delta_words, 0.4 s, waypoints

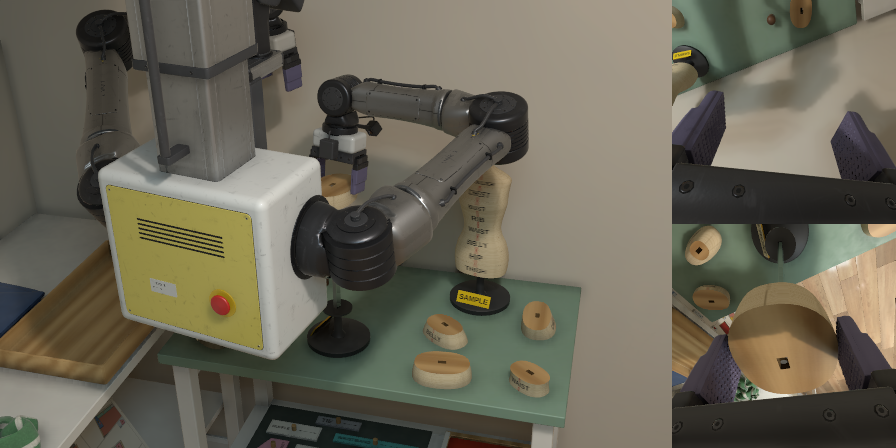R -27 757 1626, -8 99 -13, 84 0 -55, 83. L -146 608 1836, 7 100 6, -64 0 77, 94. Base. Camera 1126, -2 46 89, 100 4 0

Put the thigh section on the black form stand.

R down 49 tipnear 21 tipleft 14 close 5 L right 0 B500500500
